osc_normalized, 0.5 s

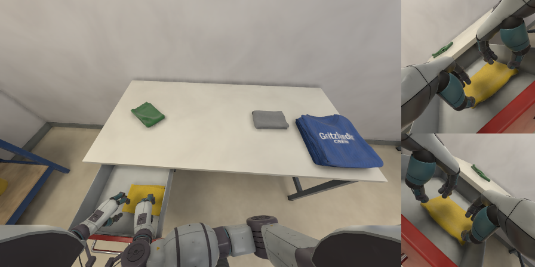R 222 246 740, 22 4 -97, 96 19 22, 41, tips 21 27 153, 30 89 154, 6 88 155. L 229 383 740, 21 -6 -97, -93 30 -22, 40, tips 22 -28 153, 30 -88 155, 6 -88 154. Base. Head 0 55. Camera 154 0 1488, 57 0 -82, 0 -100 0

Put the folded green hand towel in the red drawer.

[0.134, -0.011, 0.312, -0.006, -0.036, 0.003, 0.32, 0.000, 0.000, 0.000, 0.000, 0.000, 0.000, 0.000, 0.000, 0.000, 0.133, -0.008, 0.312, 0.000, -0.045, 0.002, 0.34, 0.000, 0.000, 0.000, 0.000, 0.000, 0.000, 0.000, 0.000, 0.000, 0.000, 0.000, 0.000, 0.000, 0.000]
